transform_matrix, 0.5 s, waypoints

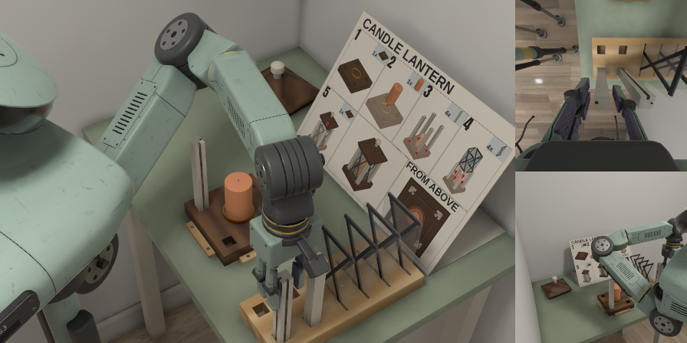R 355 -299 978, 1 0 -100, 91 -41 1, 39. Base. Camera -184 -612 1855, 58 39 -72, 56 -83 0
matrix: 0.406 0.914 0.007 0.355 0.914 -0.406 -0.001 -0.299 0.002 0.007 -1.000 0.978; gripper: 0.039
base: 0.000 0.000 0.000

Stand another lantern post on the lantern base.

matrix: 0.406 0.914 0.002 0.355 0.914 -0.406 0.005 -0.299 0.006 0.000 -1.000 0.979; gripper: 0.000
